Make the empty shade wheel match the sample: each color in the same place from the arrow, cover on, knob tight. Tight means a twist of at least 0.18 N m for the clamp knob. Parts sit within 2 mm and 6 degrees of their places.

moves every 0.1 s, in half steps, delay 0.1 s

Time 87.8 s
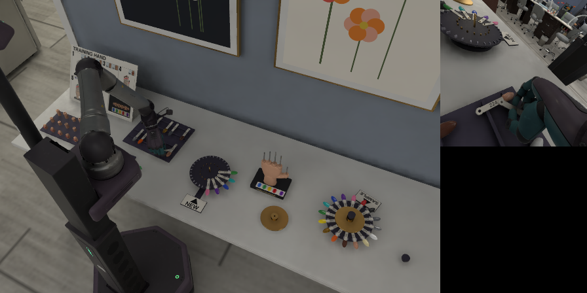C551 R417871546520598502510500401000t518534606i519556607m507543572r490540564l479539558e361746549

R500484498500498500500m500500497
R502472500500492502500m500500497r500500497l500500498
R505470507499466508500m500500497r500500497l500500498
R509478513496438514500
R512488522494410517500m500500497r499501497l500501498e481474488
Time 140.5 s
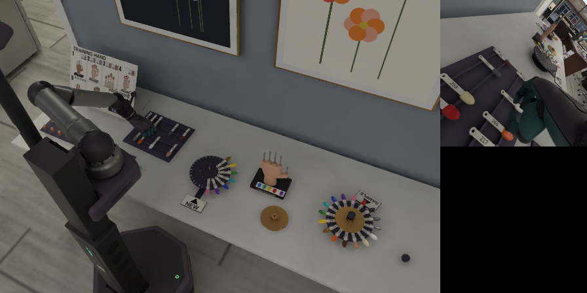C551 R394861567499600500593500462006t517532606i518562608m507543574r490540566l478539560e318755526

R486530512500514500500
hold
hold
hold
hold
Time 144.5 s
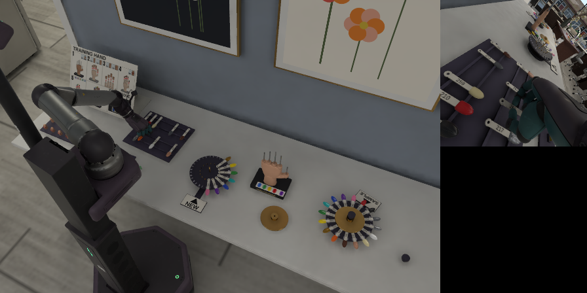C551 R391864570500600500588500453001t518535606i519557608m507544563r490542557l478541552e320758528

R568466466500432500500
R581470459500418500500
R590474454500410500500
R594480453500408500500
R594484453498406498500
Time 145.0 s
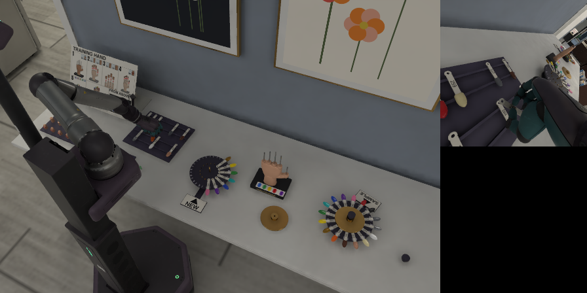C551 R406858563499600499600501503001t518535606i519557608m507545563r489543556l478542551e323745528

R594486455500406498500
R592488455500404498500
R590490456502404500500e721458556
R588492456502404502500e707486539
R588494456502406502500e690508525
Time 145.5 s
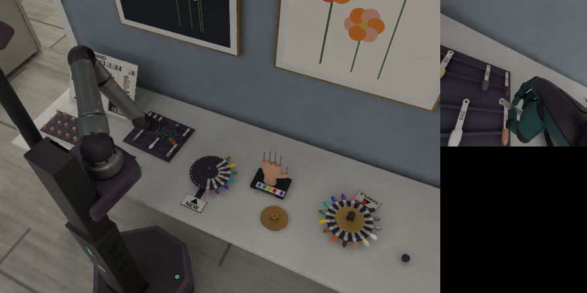C551 R426855554502600498575500566001t518535606i519557608m507545563r489543556l478542551e361727543

R590496452502406502500e677522515
R592498451500406502500e663534505
R594498451500406502500e652544496
R595500449500406500500e636552490
R597502449500406500500e624560487
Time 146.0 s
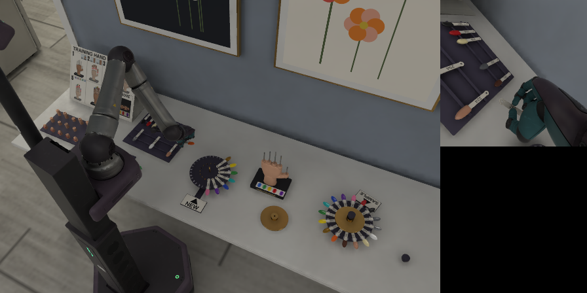C551 R444854545503600500517500599001t518535606i519557608m507545563r489543556l478542551e397731546

R597504449500406500500e613566483
R597504449500406500500e605570478
R597506449500406500500e598570473
R595508449500406500500e590574470
R592510451500408500500
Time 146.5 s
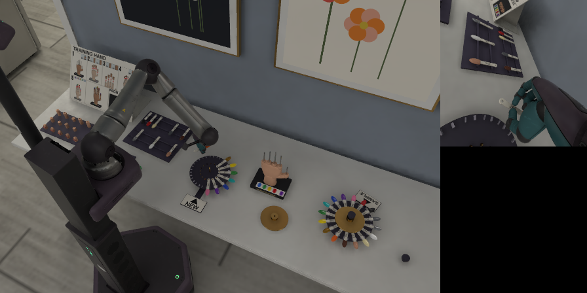C551 R464855535504600502451500587001t518535606i519557608m507545563r489543556l478542551e420744543

R586514456500414500500
R575518461500424500500
R554526472500444500500
R532530482500466500500
R515524492
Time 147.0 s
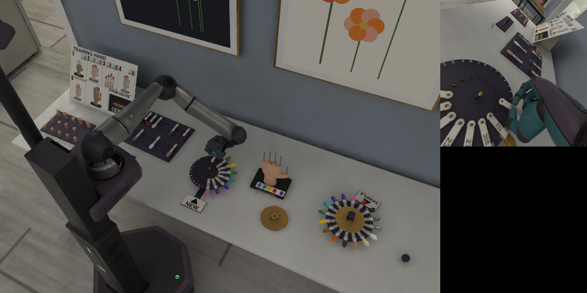C551 R480859527502600504413500549001t518535606i519557608m507545563r489543556l478542551e435758535

R504512496500494498500
hold
hold
hold
hold
hold
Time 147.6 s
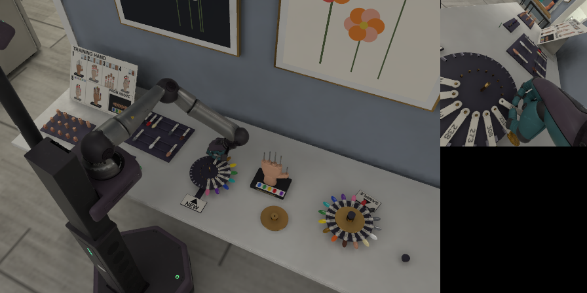C551 R481862527502600504411500545001t518535606i519557608m507545563r489543556l478542551e436761534

hold
R498500500
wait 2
R498500498498500502500
R498502498496500504500
R498504498
R498506498
R498508498498500502500
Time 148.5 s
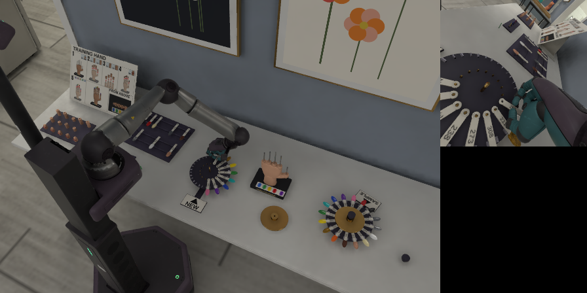C551 R481862527501600502411500545001t518535606i519557608m507545563r489543556l478542551e436762534

R500508498498500502500
R500510500496500504500
R500510500496500504500
R498508498496500502500
hold
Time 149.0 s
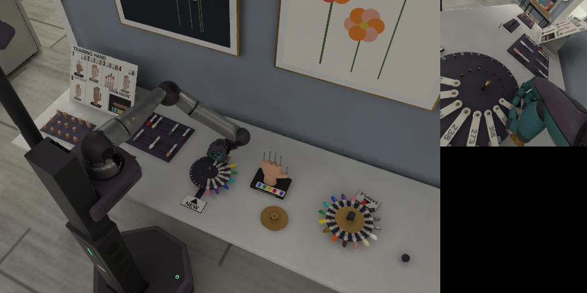C551 R481865527499600499411499545001t518535607i519557608m507545563r489543556l478542551e437764534

hold
Rt500504498i500497499
Rt500501500i500499500
R498500498t500499500i500501500
Rt500496501i500503500
Ri500504500
Rt500497500
R500496500
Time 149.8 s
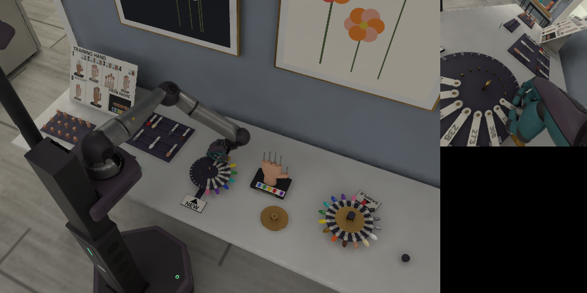C551 R481865527499600499411500545004t517533607i519559608m507545563r489543556l478542551e437765534

R498484500500504500500
R496470504500510500500
R484464516500532500500t500501500i499501500m500499504r500500503l501498502
R472468529500558500500m500499506r500499504l500499502
R461476544500584500500m500500506r500498507l500499504
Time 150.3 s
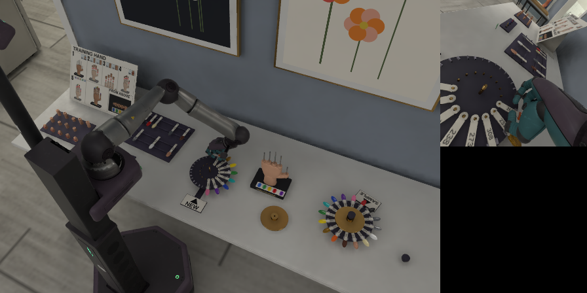C551 R480861527499600498413500550007t517531606i518561608m507545564r490542556l478542551e436761535

R456484551500600500500m499500506l500499503e453438527
R451488555500610500500m499499505r500501504l501498505e438434531
R449492556500612500500m500500502r500500502l501499504e428432532
R449492556500614498500m500500502r500500502l501499503e418430531
R449494556500612498500m500500502e412434528
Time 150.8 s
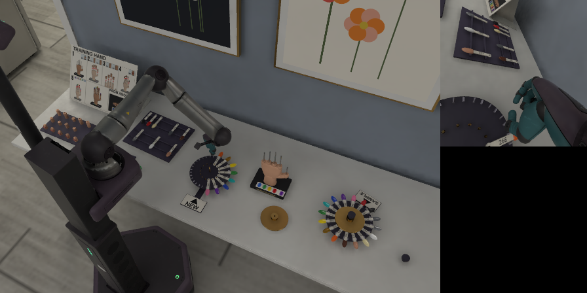C551 R471858538498600499465500594006t517532606i518562608m506543572r490541564l478539558e426748540

R449496556500612498500l500500501e400438526
R449498556500612498500r500499501e390446525
R449500556500612498500e378454524
R449502554498614498500e367464520
R449504554498614498500l501500500e357478517
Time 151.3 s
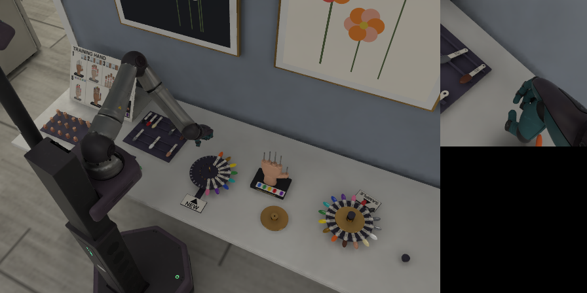C551 R461857551499600501544500590005t518532606i518562608m506543574r490540566l478539559e405736546

R449504556498614500500e347496514
R449506556498612500500e344518510
R449508558498612498500
R449512560498612498500
R449514560498612498500
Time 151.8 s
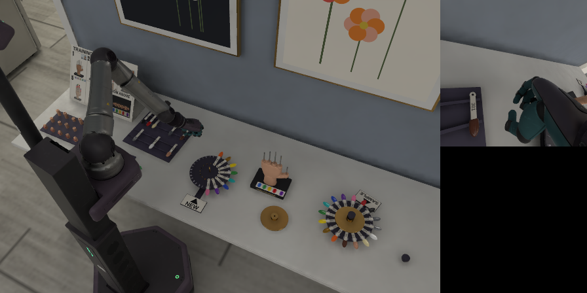C551 R451859562499600500596501528005t518532606i518562608m506543574r490540566l479539559e376735549

R451520559500604500500
R455526553498592500500
R467534538498566500500
R481536524498542500500
R493528509
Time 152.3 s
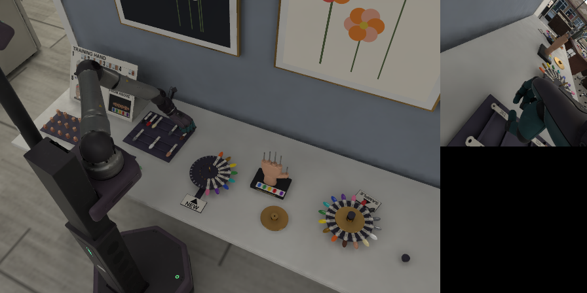C551 R442863574500600500591500458005t518532606i518562608m506543574r490540566l479539559e361750550

hold
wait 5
R502498498
hold
hold
R503504494
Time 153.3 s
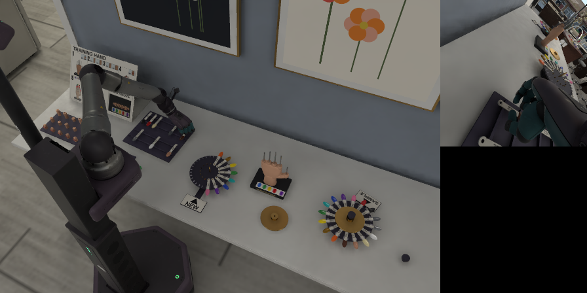C551 R441867575500600500587500451005t518532606i518562608m506543574r490540566l479539559e362754551

R503512490500502500500
R503518490
R501518494
R500514496
R500510498
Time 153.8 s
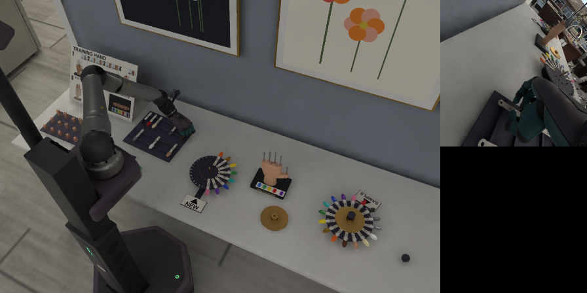C551 R441870574500600500587500450005t518532606i518562608m506543574r490540566l479539559e362756551

R500506498
hold
hold
hold
Rt500505500i501495500
hold
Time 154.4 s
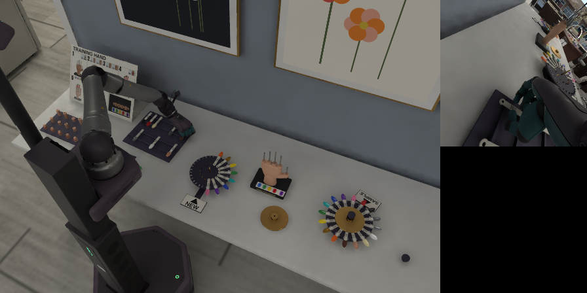C551 R441871574500600500587500450005t518532606i518562608m506543574r490540566l479539559e362758551

Ri501495500
Rt500499500i500497500
Rt500499499i500498499m500500499r500500499
Rt500502497i500496497m500500497r500500497l500500498
Ri500497498
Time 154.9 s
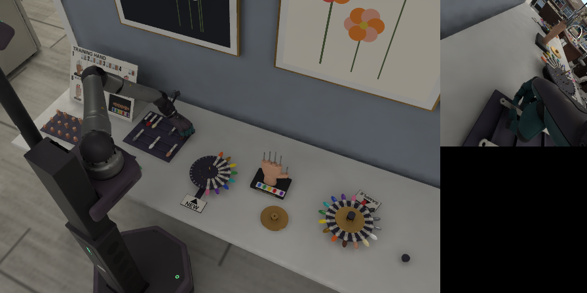C551 R441871574500600500587500450000t517535606i519557608m506543574r490540566l479539559e362757551

Rt501505498i501496498m500500497r500500497l501500497
R500496498m500500497r500500497
R500490498m500500497l501501498
R500482498m500500497r500500497l500500498
R500474498m500500497l500500498
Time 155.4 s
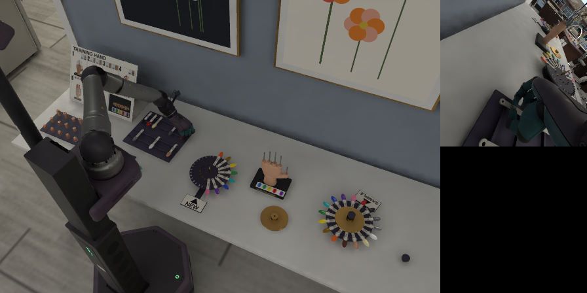C551 R441870574500600500587500450000t518535606i519557608m506543569r490540561l479540555e362757551

R500470496m500500497r500501497l500500498
R500476496
Rm500500497r500501498l500501498
hold
hold
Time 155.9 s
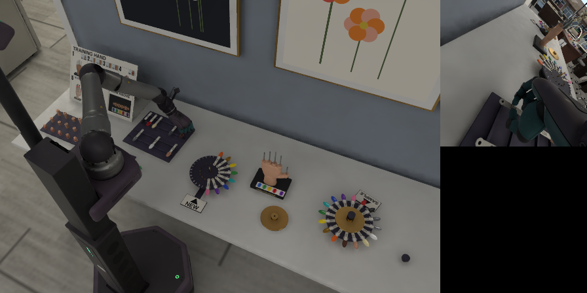C551 R441866574500600500587500450000t518535606i519557608m506544564r490541558l478540552e362754551

Rm500502499r500501499l500501499
hold
R502492496500496500500
R505480493500490500500r500501499
R510470485500472500500
R517468476500450500500
R524470465500426500500
